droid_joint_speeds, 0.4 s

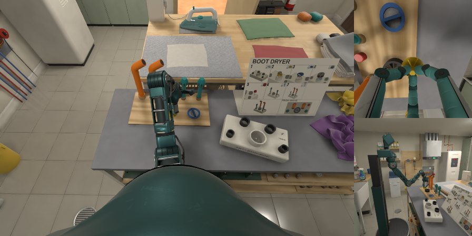R joints -9 30 101 -24 -100 -152, 547 31 921, -4 0 -100, -86 50 4, 9, tips 0 -14 150, 11 6 150, -10 6 150. Torso joints 653. Base. Camera 100 1 1535, 55 0 -84, 1 -100 0

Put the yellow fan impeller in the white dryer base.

[0.48, -0.06, 0.23, -0.02, -0.14, -0.03, 1.00, 0.000, 0.000, 0.000, 0.000, 0.000, 0.000, 0.000, 0.000, 0.000, 0.000, 0.000, 0.000, 0.000]
